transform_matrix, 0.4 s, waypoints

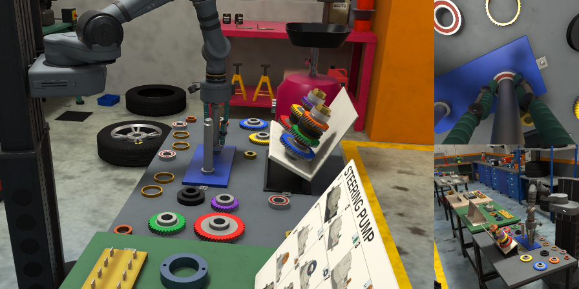R 493 -22 18, 1 0 -100, 0 100 0, 34. Base. Camera 216 -1430 583, 18 91 -38, 98 -19 2
matrix: -1.000 0.001 0.010 0.493 0.001 1.000 -0.003 -0.022 -0.010 -0.003 -1.000 0.018; gripper: 0.034
base: 0.000 0.000 0.000

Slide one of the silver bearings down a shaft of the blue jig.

matrix: -1.000 0.000 0.000 0.493 0.000 1.000 0.000 -0.023 0.000 0.000 -1.000 0.007
